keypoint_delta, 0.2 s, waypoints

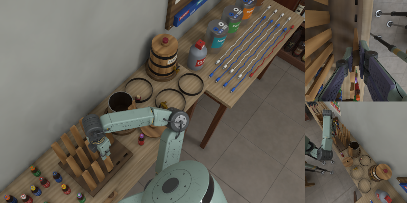R -144 1296 476, 10 99 -8, 77 -13 -62, 10. Base. Camera 1496, 5 86 50, 100 -6 0

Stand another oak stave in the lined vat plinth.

R523492530507499496494501512 B500500500
